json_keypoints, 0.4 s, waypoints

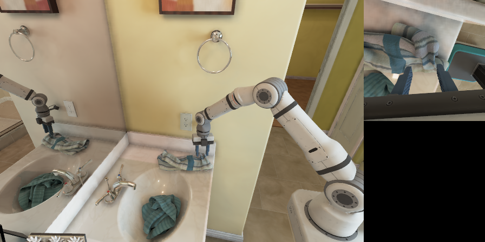R 571 -316 970, -3 9 -100, -95 -31 0, 45. Camera 499 548 1694, 18 -84 -51, -98 -21 0
{"arm": {"points": [574.5, -327.0, 1089.6, 602.0, -305.9, 970.2, 540.2, -325.9, 970.2]}}

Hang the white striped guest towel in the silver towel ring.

{"arm": {"points": [581.7, -317.4, 1128.1, 619.5, -297.5, 1009.0, 545.0, -325.8, 1007.3]}}
